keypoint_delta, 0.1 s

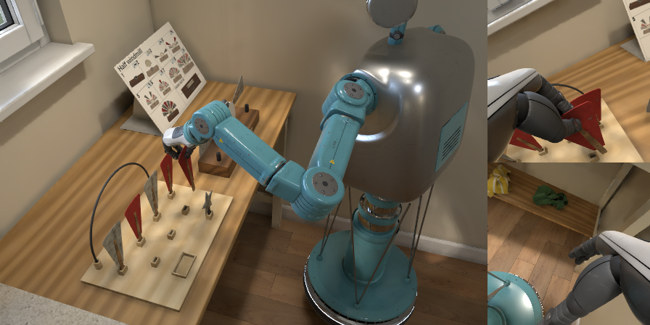R 362 1043 1229, 13 91 -38, -85 30 44, 96, tips 15 -12 123, 21 106 124, 4 106 125. L -173 690 846, 3 95 30, 97 4 -22, 0, tips 15 -40 124, 19 -50 125, 5 -51 124. Base. Camera 1736, -1 65 76, 100 2 0

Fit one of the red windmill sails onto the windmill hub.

R500500500 L510473507512486535512486534t502485494i501511496m500504498 B500500500
